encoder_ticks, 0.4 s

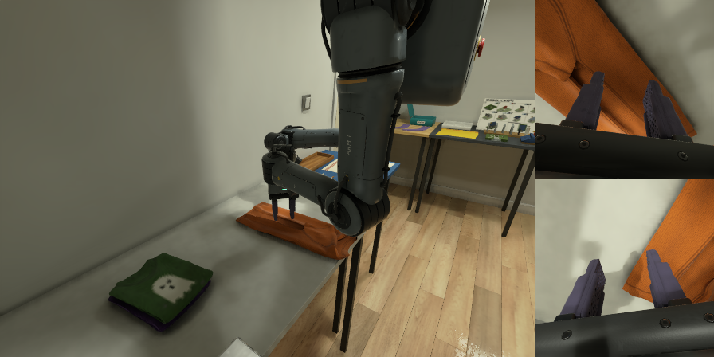R joints 17 -1 -4 71 -69 -91 36, 463 -148 911, -4 -2 -100, -60 80 1, 48. L joints -6 -5 -22 98 -50 -98 23, 319 29 930, -2 -1 -100, 74 67 -2, 46. Torso joints 714. Base. Camera -101 665 1393, 56 -73 -40, -80 -60 -3
2240,2036,2005,2857,1261,1011,2459,48,1976,1996,1802,3167,1479,938,2314,46,714,0,0,2048

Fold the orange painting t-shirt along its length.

2286,2037,1991,2794,1245,1030,2291,44,2104,1954,1894,3018,1418,943,2137,42,714,0,0,2048
